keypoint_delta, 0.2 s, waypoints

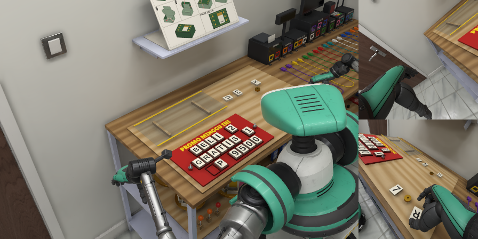R 594 995 1400, -14 96 -26, -89 -1 45, 34, tips 15 13 124, 15 80 125, 6 43 74, -9 40 66, -22 39 59. L -192 917 797, 0 100 -1, 64 -1 -77, 96, tips 15 12 123, 21 -106 124, 4 -106 125, -13 -107 122, -28 -104 102. Base. Camera 1898, -3 62 79, 100 5 0

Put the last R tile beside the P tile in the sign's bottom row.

R513513507488501502500501505t500500500i499500500m500500499r500500499l500500500 L500500499501501503499500502 B500501500
